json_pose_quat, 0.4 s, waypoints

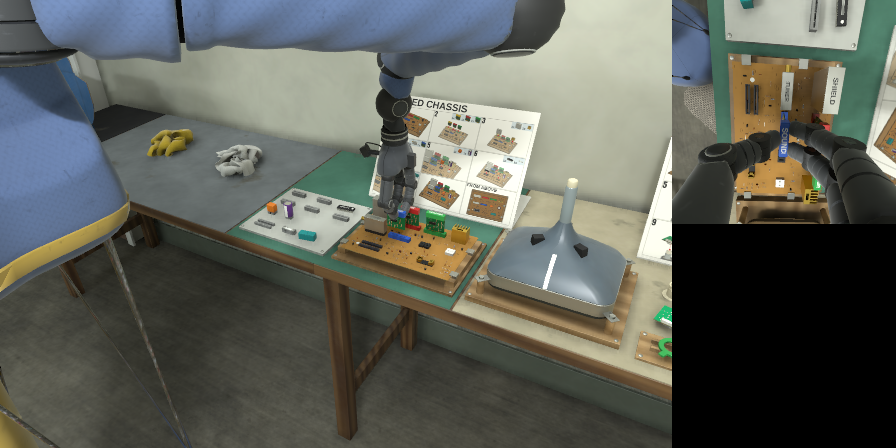R 771 -173 876, 3 0 -100, 99 17 3, 6, tips 0 -14 176, 15 14 178, -15 14 178. Base. Camera -98 -829 1520, 60 60 -53, 67 -74 -6
{"arm": {"position": [0.771, -0.173, 0.876], "rotation": [0.012, 0.644, 0.765, 0.008], "gripper": 0.006, "thumb": [0.000, -0.014, 0.176], "index": [0.015, 0.014, 0.178], "middle": [-0.015, 0.014, 0.178]}, "base": [0.000, 0.000, 0.000]}

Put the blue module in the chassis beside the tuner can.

{"arm": {"position": [0.772, -0.173, 0.871], "rotation": [0.013, 0.645, 0.764, 0.009], "gripper": 0.000, "thumb": [0.000, 0.011, 0.163], "index": [0.015, -0.006, 0.169], "middle": [-0.015, -0.006, 0.169]}}
